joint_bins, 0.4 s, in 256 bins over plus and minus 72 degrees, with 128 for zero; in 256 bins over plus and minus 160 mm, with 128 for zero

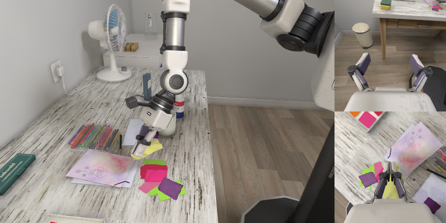R joints 129 32 118 1 26 149, 570 -381 90, 59 1 -81, -2 -100 -4, 2. L joints 111 53 108 79 -49 1, 490 340 46, 57 -72 -40, -77 -64 5, 96. Torso joints 613. Camera 820 61 503, -54 -68 -49, -78 62 1

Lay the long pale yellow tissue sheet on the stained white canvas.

132 135 132 158 137 129 3 128 128 128 128 128 128 255 128
